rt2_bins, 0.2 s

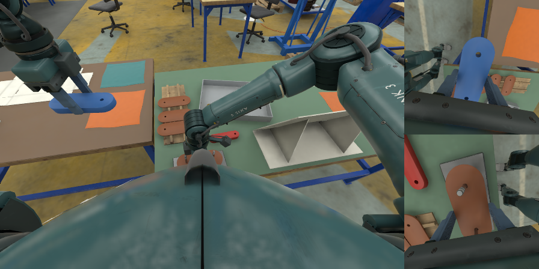R 349 12 908, 2 -2 -100, -98 -18 -2, 71. L 394 304 1151, 1 0 -100, 100 4 1, 55. Base. Head 0 55. Camera 102 0 1419, 57 0 -82, 0 -100 0

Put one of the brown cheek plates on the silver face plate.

0 128 128 116 128 128 128 114 128 128 128 128 128 128 150 128 128 128 128 128
